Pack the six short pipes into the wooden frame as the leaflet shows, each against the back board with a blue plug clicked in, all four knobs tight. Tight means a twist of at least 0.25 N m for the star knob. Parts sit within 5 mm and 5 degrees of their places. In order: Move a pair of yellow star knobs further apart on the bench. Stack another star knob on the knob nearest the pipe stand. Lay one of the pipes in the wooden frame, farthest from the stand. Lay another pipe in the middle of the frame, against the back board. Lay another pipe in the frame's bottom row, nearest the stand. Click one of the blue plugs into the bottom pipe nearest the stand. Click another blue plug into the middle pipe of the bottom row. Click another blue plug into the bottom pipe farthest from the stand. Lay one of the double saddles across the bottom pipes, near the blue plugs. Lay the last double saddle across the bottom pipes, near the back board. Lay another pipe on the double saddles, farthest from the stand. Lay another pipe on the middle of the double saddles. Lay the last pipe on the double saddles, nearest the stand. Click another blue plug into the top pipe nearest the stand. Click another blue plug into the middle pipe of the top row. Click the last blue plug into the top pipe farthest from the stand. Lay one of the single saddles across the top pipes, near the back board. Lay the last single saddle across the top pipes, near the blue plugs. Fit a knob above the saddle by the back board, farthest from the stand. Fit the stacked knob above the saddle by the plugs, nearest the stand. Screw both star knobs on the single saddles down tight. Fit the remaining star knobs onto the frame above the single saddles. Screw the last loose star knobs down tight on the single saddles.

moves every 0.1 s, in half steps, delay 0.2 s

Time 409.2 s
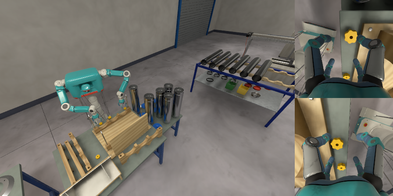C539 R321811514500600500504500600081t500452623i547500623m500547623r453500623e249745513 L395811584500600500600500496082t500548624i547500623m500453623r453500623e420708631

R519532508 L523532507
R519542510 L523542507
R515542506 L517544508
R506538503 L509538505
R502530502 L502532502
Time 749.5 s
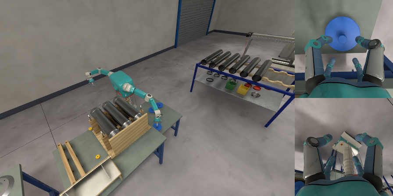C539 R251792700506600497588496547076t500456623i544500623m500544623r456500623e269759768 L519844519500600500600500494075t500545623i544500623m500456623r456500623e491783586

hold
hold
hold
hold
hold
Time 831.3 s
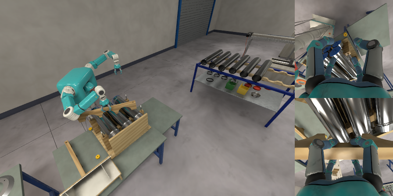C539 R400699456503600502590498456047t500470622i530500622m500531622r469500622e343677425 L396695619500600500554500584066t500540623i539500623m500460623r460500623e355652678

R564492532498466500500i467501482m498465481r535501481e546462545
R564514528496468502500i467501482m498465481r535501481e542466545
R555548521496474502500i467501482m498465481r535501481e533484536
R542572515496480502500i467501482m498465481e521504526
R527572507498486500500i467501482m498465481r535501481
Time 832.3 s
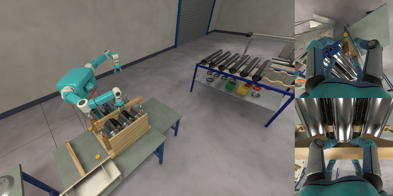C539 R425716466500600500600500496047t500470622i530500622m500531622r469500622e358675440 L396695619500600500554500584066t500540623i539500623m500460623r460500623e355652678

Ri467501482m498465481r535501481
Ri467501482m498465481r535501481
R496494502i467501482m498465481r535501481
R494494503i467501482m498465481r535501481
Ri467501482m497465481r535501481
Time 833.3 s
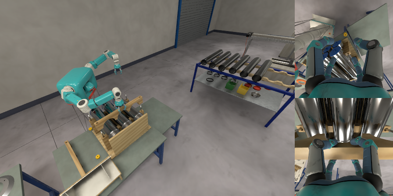C539 R424715466500600500600500496047t500470622i530500622m500531622r469500622e358675439 L396695619500600500554500584066t500540623i539500623m500460623r460500623e355652678

R498526502i467501482m497465481r535501481
R496524502i467501482m497465481r535501481
R496520502i467501482m497465481r535501481
R498516500t500523490i467501482m497466481r534501481
R498512500i467501482m497466481r534501481
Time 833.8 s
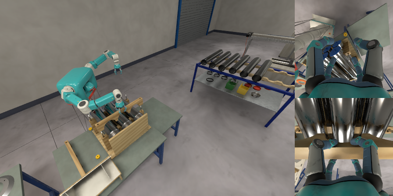C539 R424722466500600500600500496047t500470622i530500622m500530622r469500622e357679439 L396695619500600500554500584066t500540623i539500623m500460623r460500623e355652678

R496514500i467501482m497466481r534501481
R496508500i467501482m497466481r534501481
Ri467501482m497466481r534501481
Ri467501482m497466481r534501481
Ri467501482m497466481r534501481
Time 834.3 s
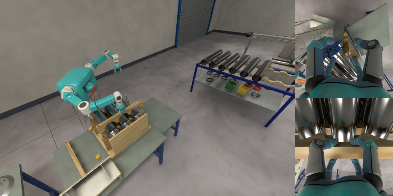C539 R424727466500600500600500496047t500470622i530500622m500530622r469500622e357681439 L396695619500600500554500584066t500540623i539500623m500460623r460500623e355652678

R498494502i467501482m497466481r534501481
R498516502i467501482m497466481r534501481
R498548500i467501482m497466481r534501481
R498570500i467501482m497466481r534501481
R498576500i467501482m497466481r534501481
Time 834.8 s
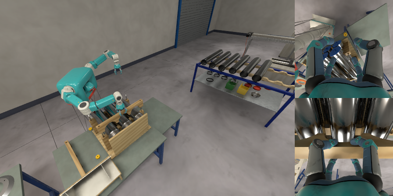C539 R425733466500600500600500496047t500470622i530500622m500530622r469500622e357684439 L396695619500600500554500584066t500540623i539500623m500460623r460500623e355652678

R496564500i467501482m497466481r534501481
R496544500i467501482m497466481r534501481e498518502
R498520500i467501482m497466481r534501481e500506502
Ri467501482m497466481r534501481e502500502
Ri467501483m497466482
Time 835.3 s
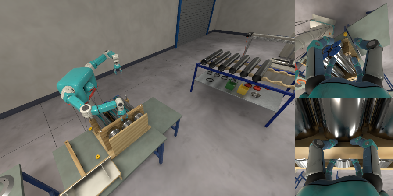C539 R424748466500600500600500496047t500470622i530500622m500530622r469500622e357691440 L396695619500600500554500584066t500540623i539500623m500460623r460500623e355652678

Ri467501483m497466482
R498504500t500521491i469501485m498468484r532501484
Rt500510497i485500495m498484495r516500495
Rt500499500i500500501m500500501r500500501
Rt500498500i502500500m500502500r498500500
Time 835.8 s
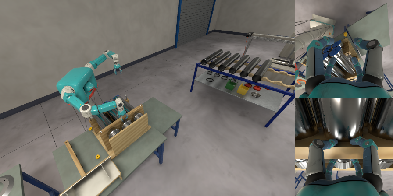C539 R425748466501600500600499496048t500469622i531500622m500531623r469500622e357690440 L396695620500600500554500584066t500540623i539500623m500460623r460500623e355652678

Rt500497500i503500500m500503500r497500500
Rt500497500i503500500m500503500r497500500
Rt500490500i510500500m500509500r491500500
Rt500481500i519500500m500518500r482500500
Rt500485500i515500500m500515500r486500500
Rt500492500i509500500m500509500r491500500
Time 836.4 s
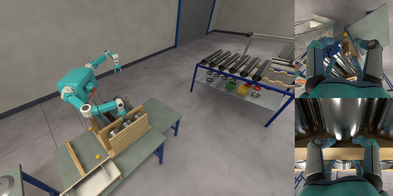C539 R425749466500600500600500496070t500458623i541500623m500541623r459500623e357691440 L396695619500600500554500584066t500540623i539500623m500460623r460500623e355652678

Ri502500500
hold
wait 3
R498484500
R498464500
R496448499
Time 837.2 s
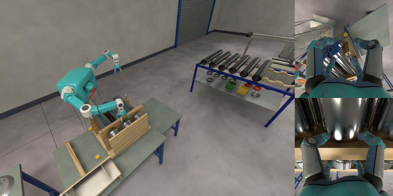C539 R424748466500600500600500496087t500450623i550500623m500550623r450500623e357690440 L396695619500600500554500584066t500540623i539500623m500460623r460500623e355652678

R491442495
R487432492
R484418488
R484420488
R487432492
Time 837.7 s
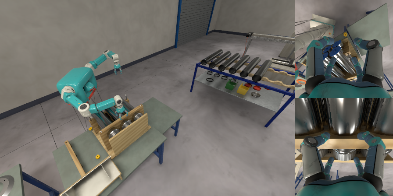C539 R422731464500600500600500496087t500450623i550500623m500550623r450500623e355683436 L396695619500600500554500584066t500540623i539500623m500460623r460500623e355652678

R491456495
R496482499
hold
hold
R469506492500506504500
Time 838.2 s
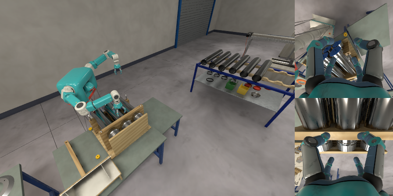C539 R421721463500600500600500496087t500450623i550500623m500550623r450500623e354678435 L396695619500600500554500584066t500540623i539500623m500460623r460500623e355652678

R437514484503512510500
R414520476506516513500e447506450
R402524474506518515500e439500447
R398526474504518516500
R398528474504518516500
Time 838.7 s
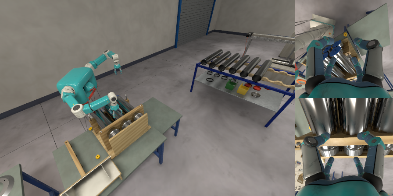C539 R404726458491600503598509485087t500450623i550500623m500550623r450500623e343679425 L396695619500600500554500584066t500540623i539500623m500460623r460500623e355652678

R400528472502518516500
R400528472500518516500
R402530472500518516500
R404534470498520516500
R405538467494520517500
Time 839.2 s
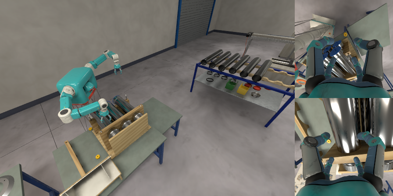C539 R379734452479598507593522470087t500450623i550500623m500550623r450500623e323677413 L396695619500600500554500584066t500540623i539500623m500460623r460500623e355652678

R409544465492522515500
R419554462490524513500
R428562457489526511500
R440570451489528509500
R449574446487530508500
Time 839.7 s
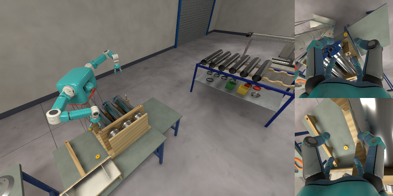C539 R352749440467594506578531446087t500450623i550500623m500550623r450500623e308673409 L396695620500600500554500584066t500540623i539500623m500460623r460500623e355652678

R455576443486532504500
R459576443486532500500
R456574441487532496500
R454570441489534493500
R450562440489534491500
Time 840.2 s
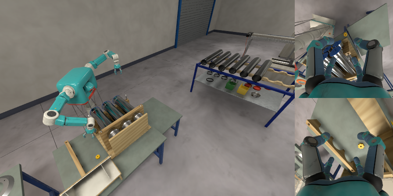C539 R341769426465594505560526424087t500450623i550500623m500550623r450500623e302676408 L396695619500600500554500584066t500540623i539500623m500460623r460500623e355652678

R446554442489534489500
R442546443490534487500
R437536443490534485500
R431526446490532483500
R427518449492532481500
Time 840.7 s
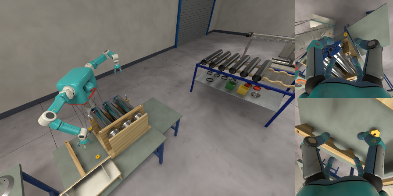C539 R324786408477597505530512405087t500450623i550500623m500550623r450500623e294674408 L396695619500600500554500584066t500540623i539500623m500460623r460500623e355652678

R422508453494532481500
R422500457492530481500
R431494464492526481500
R444492471494520485500
R468494482495510493500
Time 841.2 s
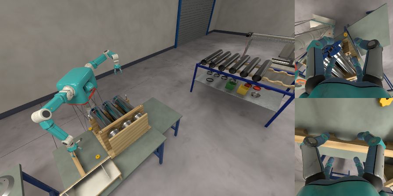C539 R304788395496600502503502400087t500450623i550500623m500550623r450500623e288666409 L396695619500600500554500584066t500540623i539500623m500460623r460500623e355652678

R489498493
hold
hold
hold
hold
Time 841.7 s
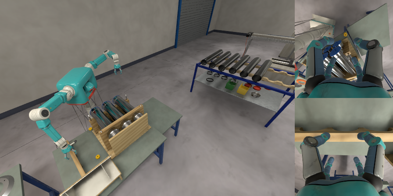C539 R300788393500600499498499400087t500450623i550500623m500550623r450500623e288665409 L396695619500600500554500584066t500540623i539500623m500460623r460500623e355652678

hold
R502498502
hold
hold
hold
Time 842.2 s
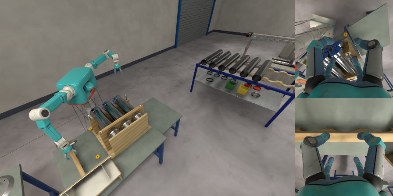C539 R301788393500600500498500400087t500450623i550500623m500550623r450500623e288665409 L396695619500600500554500584066t500540623i539500623m500460623r460500623e355652678

R500500500
R503502506502500498500
R508506513506498499500
R513512525508494499500
R520518534510490499500
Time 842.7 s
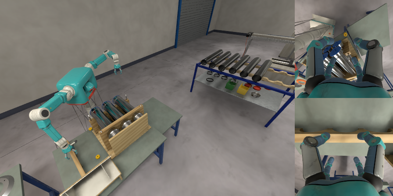C539 R302789394500600502499502400087t500450623i550500623m500550623r450500623e288666409 L396695620500600500554500584066t500540623i539500623m500460623r460500623e355652678

R523522541512490501500
R528524549514488498500e496532497
R531524555516486498500e490538497
R529522557516486498500e484540498
R533520554516486496500e478544499
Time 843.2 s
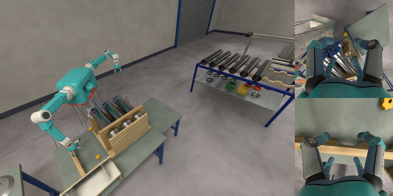C539 R309796407500599514510514401087t500450623i550500623m500550623r450500623e287674408 L396695620500600500554500584066t500540623i539500623m500460623r460500623e355652678

R533518552514488496500e476548501
R532514546511488495500e470548504
R527508539509490495500e465548506
R523502525507494495500e461544509
R519500510503496496500e459540511
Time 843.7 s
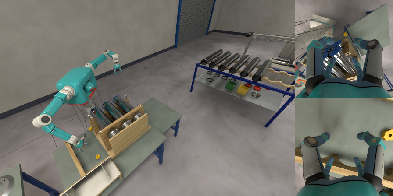C539 R318800421502597526522525406087t500450623i550500623m500550623r450500623e279686409 L396695620500600500554500584066t500540623i539500623m500460623r460500623e355652678

R512496497498498496500e452540516
R504490483494502497500e448536519
R494488470492506497500e446530521
R487484459490510499500e446526523
R478480450486512502500e447522525
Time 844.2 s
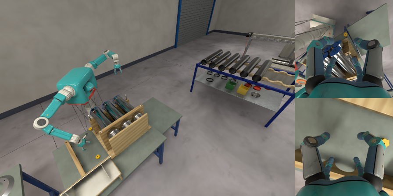C539 R320800419505597524523523405087t500450623i550500623m500550623r450500623e266696413 L396695619500600500554500584066t500540623i539500623m500460623r460500623e355652678

R469478445484512502500e451516524
R463476444484514504500e455512524
R459474445487516506500e459508523
R457476449487514506500e464506521
R458476455487512506500e466504520
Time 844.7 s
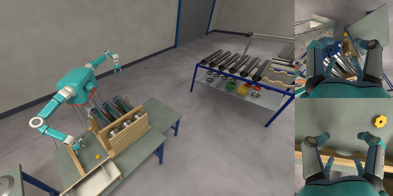C539 R311793403504599510509510401087t500450623i550500623m500550623r450500623e252700420 L396695620500600500554500584066t500540623i539500623m500460623r460500623e355652678

R461478463489512505500e472502518
R468482472490510503500e479500513
R477486481494506503500e485500510
R489492489
R495496495498502500500
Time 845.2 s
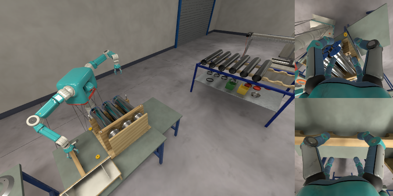C539 R302789394501600501499501400087t500450623i550500623m500550623r450500623e245701424 L396695620500600500554500584066t500540623i539500623m500460623r460500623e355652678

hold
hold
R500502502t500502500i499500500m500499500r502500500
R500524498t500504500i495500500m500495500r505500500
R501550494t500514499i481500498m500482498r519500498
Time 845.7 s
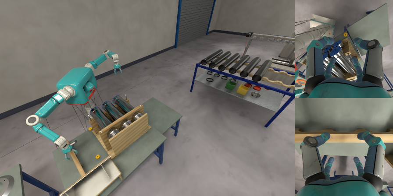C539 R301788393500600500498500400086t500450623i550500623m500550623r450500623e245701424 L396695620500600500554500584066t500540623i539500623m500460623r460500623e355652678

R501570492t500503500i495500500m500495500r505500500
R499578492i502500500m500502500r498500500
R500572496i507500501m500507501r493500501
R500560498
R500534500
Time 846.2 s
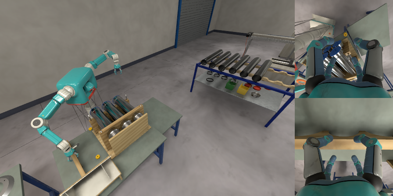C539 R301807391500600500498500400076t500455623i544500623m500544623r456500623e251713426 L396695619500600500554500584066t500540623i539500623m500460623r460500623e355652678

Ri501500500
hold
hold
hold
hold
R498496498
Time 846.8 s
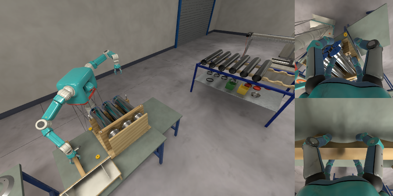C539 R301812391500600500498500400078t500455623i545500623m500546623r455500623e253717427 L396695619500600500554500584066t500540623i539500623m500460623r460500623e355652678

hold
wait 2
Rt500509501i492500500m500492500r508500500
Rt500512501i488500500m500488500r512500500
Rt500512500i488500500m500488500r512500500
Rt500513500i488500500m500488500r512500500
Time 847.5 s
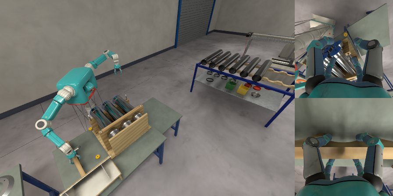C539 R301811391500600500498500400065t500461624i540500623m500540623r460500623e253716427 L396695619500600500554500584066t500540623i539500623m500460623r460500623e355652678

Rt500506500i488500500m500488500r511500500
Rt500504498i494500498m500493498r507500498
Rt500515493i481500492m500478491r521500491
Rt500525488i468500483m500466482r534500482
Rt500527487i465500480m500463479r537500479
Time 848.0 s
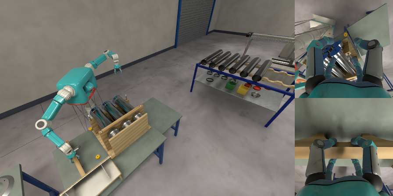C539 R301811391500600500498500400051t500468623i532500623m500533624r467500624e253716427 L396695620500600500554500584066t500540623i539500623m500460623r460500623e355652678

Ri466500481m500464480r536500480
Ri466500482r535500481
R500496500
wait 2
R491468509
R482440520
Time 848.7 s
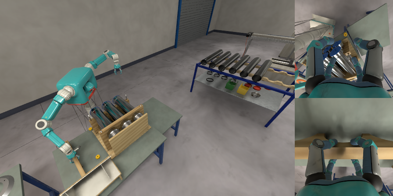C539 R301812391500600500498500400047t500470622i530500622m500531623r469500622e253717427 L396695619500600500554500584066t500540623i539500623m500460623r460500623e355652678

R477424529
R483418538500500502500
R512424547502500504500
R541434557503500506500
R562444561501500506500
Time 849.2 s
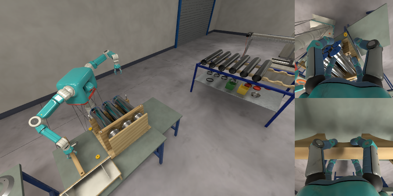C539 R297795399499600500498500400047t500470622i530500622m500531623r469500622e243703427 L396695619500600500554500584066t500540623i539500623m500460623r460500623e355652678

R570452562501500506500
R574454559501500506500
R574454559501500508500
R572450560501502508500
R570446560499502506500e569502469
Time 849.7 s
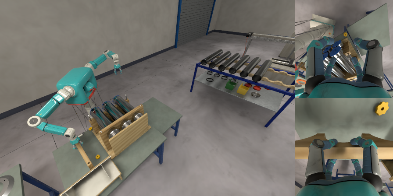C539 R317780417492600501498501400047t500470622i530500622m500531623r469500622e253703420 L396695619500600500554500584066t500540623i539500623m500460623r460500623e355652678

R565440556497502506500
R559432553497502506500
R552422548495504505500
R548414544493504505500
R541410539492504503500e573448475
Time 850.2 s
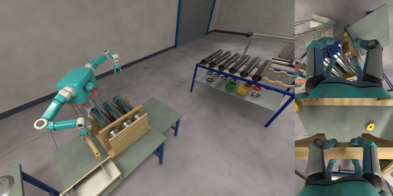C539 R335764432486599498495497400047t500470622i530500622m500531623r469500622e273702413 L396695619500600500554500584066t500540623i539500623m500460623r460500623e355652678

R534406534492502503500e571412473
R528402529492502503500e566402482
R525398525494500501500e553404489
R525398523496496497500e540404499
R525398523497492494500e531416504
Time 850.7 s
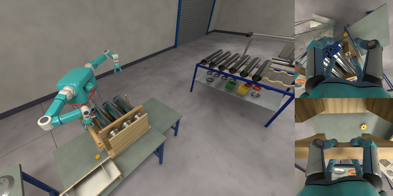C539 R344741440483598491493490401047t500470622i530500622m500531623r469500622e292682408 L396695619500600500554500584066t500540623i539500623m500460623r460500623e355652678

R526400529501486492500e525428509
R527408537505480491500e527458507
R524422543507472491500e535492504
R522436548511468491500e534502502
R520450550511466493500e541506503
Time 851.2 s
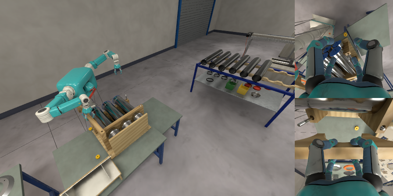C539 R352715449491599490505490401047t500470622i530500622m500531623r469500622e300667409 L396695620500600500554500584066t500540623i539500623m500460623r460500623e355652678

R517460552509466493500e545508504
R515468555509466495500e549506508
R515472555508466497500e554504509
R515476555506464497500e558504513
R513478557506464497500e554498513
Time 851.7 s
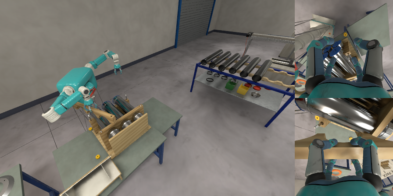C539 R357704463500600498537498407047t500470622i530500622m500531623r469500622e314668411 L396695619500600500554500584066t500540623i539500623m500460623r460500623e355652678

R511478559506466497500e559496521
R510478561506466497500e559496523
R510480563504464498500e562494527
R512480563504464498500e560488531
R512478565504464498500i466499482m499464481r536499481e561486537
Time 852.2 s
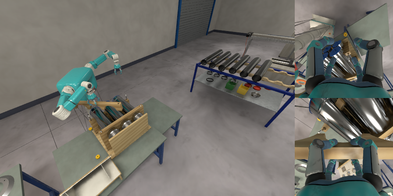C539 R361699482502600503569501428047t500470622i530500622m500531623r469500622e331667417 L396695619500600500554500584066t500540623i539500623m500460623r460500623e355652678

R510476567502464498500i466499482m499464481r535499481e562480543
R510476567502464498500i466499482m499464481r535499481e558476547
R510478567500466500500t500525488i466499482m499464480r535499480e554472548
R512482567498466500500i466499482m499464480r536499480e553472552
R514490567498464500500i466499482m499464481r535499481e554486558
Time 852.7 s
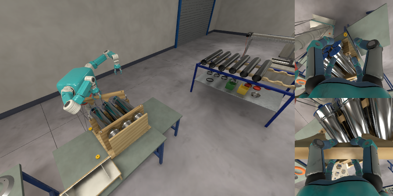C539 R364695498502600505588501453047t500470622i530500622m500531623r469500622e347662430 L396695619500600500554500584066t500540623i539500623m500460623r460500623e355652678

R518506566498464500500i466499482m499464481r535499481e552498560
R522526562496466500500i466499482m499464480r535499481e543496555
R523552552496470500500i466499482m498464480r535499481e536512544
R521574540496476500500t500525489i466499482m498464480r535499481
R515576526498484500500i466499482m498464480r535499481
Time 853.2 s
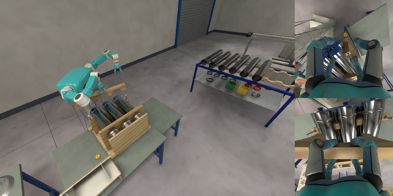C539 R370699516500600502599500485047t500470622i530500622m500531623r469500622e360661446 L396695620500600500554500584066t500540623i539500623m500460623r460500623e355652678

R510564517500490500500i466499482m498464480r535499481
R505534509500494498500i466499482m498464480r535499481
Ri466499482m498464480r535499480
R496494500500500500500i466499482m498464480r535499480
Ri466499482m498464480r535499481
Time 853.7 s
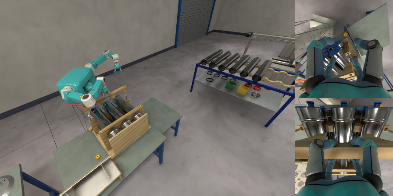C539 R374715522500600500600500497047t500470622i530500622m500531623r469500622e364669450 L396695619500600500554500584066t500540623i539500623m500460623r460500623e355652678

R498498498i466499482m498464480r535499481
R498510498i466499482m498464480r535499481
R498522498500502500500i466499482m498464480r535499481
R496526500i466499482m498464480r535499481
R496524500i466499482m498464480r535499481
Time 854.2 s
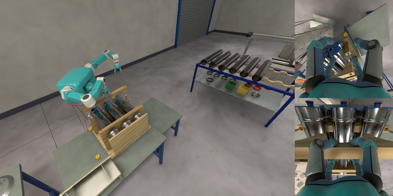C539 R374717521500600500600500496047t500470622i530500622m500531623r469500622e364671449 L396695620500600500554500584066t500540623i539500623m500460623r460500623e355652678

R498520500i466499482m498464480r535499481
R498516500i466499482m498464480r535499481
R496514500i466499482m498464480r535499481
R496512500i466499482m498464480r535499481
R498506500i466499482m498464480r535499481
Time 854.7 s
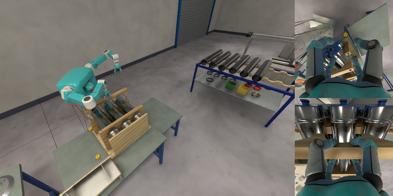C539 R373725521499600500600501496047t500470622i530500622m500531623r469500622e364675449 L396695619500600500554500584066t500540623i539500623m500460623r460500623e355652678

Ri466499482m498464480r535499481
Ri466499482m498464480r535499481
Ri466499482m498464480r535499481
Ri466499482m498464480r535499481
Ri466499482m498464480r536499481
